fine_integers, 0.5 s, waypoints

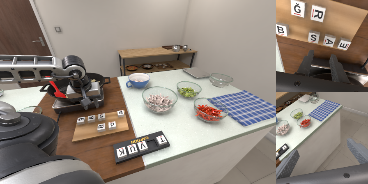R 276 -279 347, 75 34 -57, 38 -92 -4, 110. L 245 480 104, 16 23 -96, -85 53 -1, 37. Base. Head 43 33. Camera 105 60 429, 62 57 -54, 68 -73 0
27634,-27916,34661,-25588,-4770,-13341,11000,24518,48015,10444,-13912,25196,1818,3695,0,0,0,7481,5750

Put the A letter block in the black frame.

27692,-27895,34676,-25591,-4766,-13340,11000,23257,49165,6049,-13833,25192,2072,3695,-22,2,-1,7474,5751
